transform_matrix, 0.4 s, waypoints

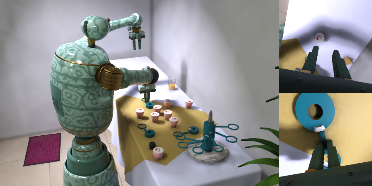R 498 98 12, 0 0 -100, -97 25 0, 9. L 595 382 306, 0 -1 -100, 100 -9 0, 30. Base. Camera -465 -1437 928, 46 78 -43, 86 -52 -2
right matrix: -0.247 -0.969 -0.003 0.498 -0.969 0.247 -0.002 0.098 0.002 0.002 -1.000 0.012; gripper: 0.009
left matrix: 0.088 0.996 -0.001 0.595 0.996 -0.088 -0.008 0.382 -0.008 0.000 -1.000 0.306; gripper: 0.030
base: 0.000 0.000 0.000

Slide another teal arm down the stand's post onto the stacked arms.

right matrix: -0.276 -0.961 -0.004 0.501 -0.961 0.276 -0.001 0.089 0.002 0.004 -1.000 0.032; gripper: 0.000
left matrix: 0.088 0.996 0.000 0.595 0.996 -0.088 -0.008 0.382 -0.008 0.000 -1.000 0.306
